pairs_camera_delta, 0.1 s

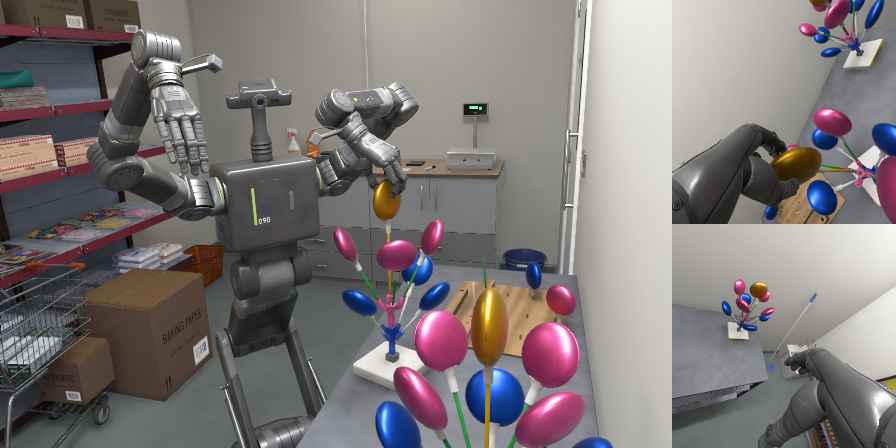R -257 -110 941, 6 96 28, 48 22 -85, 96, tips 15 -12 123, 21 106 124, 4 106 125, -13 107 122, -28 104 102. L 116 -77 1224, 27 84 48, -73 -14 66, 32, tips 17 -25 125, 21 -73 125, 5 -71 125, -10 -40 67, -21 -39 60. Base. Camera 1547, -6 -96 -28

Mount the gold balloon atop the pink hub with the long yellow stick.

R: position x=+0 y=+0 z=+0 | L: position x=+2 y=+4 z=+6 grip=-15 thumb thumb_x=+0 thumb_y=-12 thumb_z=-3 index index_x=+0 index_y=+5 index_z=-1 middle middle_x=+0 middle_y=+7 middle_z=-1 ring ring_x=+0 ring_y=+0 ring_z=+0 little little_x=+0 little_y=+0 little_z=-1 | base forward=+0 left=+0 turn_left=+0.0
